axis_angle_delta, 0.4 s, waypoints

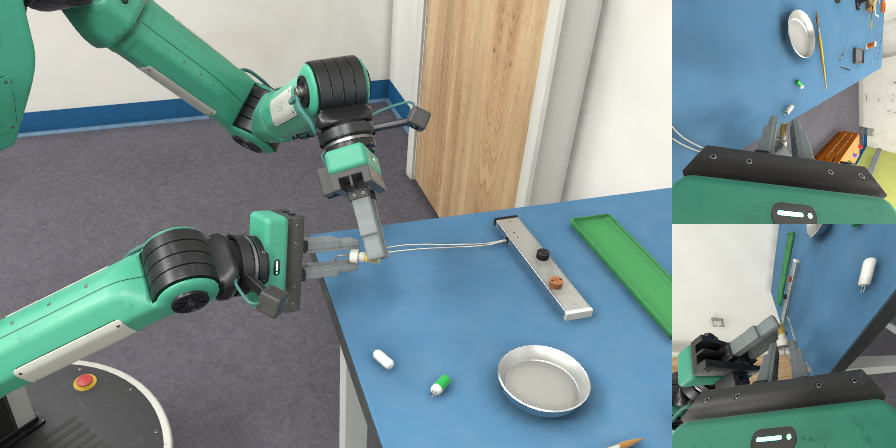R 562 278 84, 36 90 -24, 20 -33 -92, 16. L 592 299 94, 60 -33 -72, 33 -72 61, 20. Camera 1003 -266 610, -53 63 -57, 76 64 0

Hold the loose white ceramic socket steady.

right position: 0.0 0.1 0.1; rotation: -0.28 0.73 -0.62 2.9; gripper: 1.0
left position: 0.0 0.0 0.0
